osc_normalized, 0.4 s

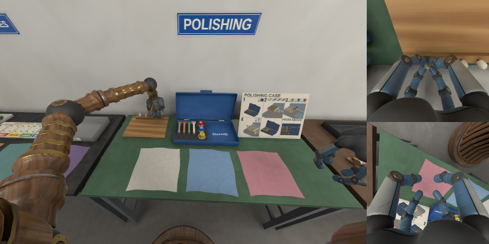R 359 -530 1079, 0 0 -100, 34 94 0, 50, tips 0 -35 179, 34 0 179, 0 34 179, -34 0 179. L 874 230 900, 21 0 -98, -69 71 -15, 12, tips 0 16 178, 17 0 178, 0 -16 179, -15 0 179. Base. Camera 120 1 1495, 75 3 -66, 4 -100 0

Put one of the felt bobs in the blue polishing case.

[0.000, 0.000, 0.000, 0.000, 0.000, 0.000, 0.49, 0.000, 0.000, 0.000, 0.000, 0.000, 0.000, 0.000, 0.000, 0.000, 0.000, 0.000, 0.000, 0.000, 0.000, 0.089, 0.000, 0.000, 0.000, 1.00, 0.000, 0.000, 0.000, 0.000, 0.000, 0.000, 0.000, 0.000, 0.000, 0.000, 0.000, 0.000, 0.000, 0.000, 0.000]
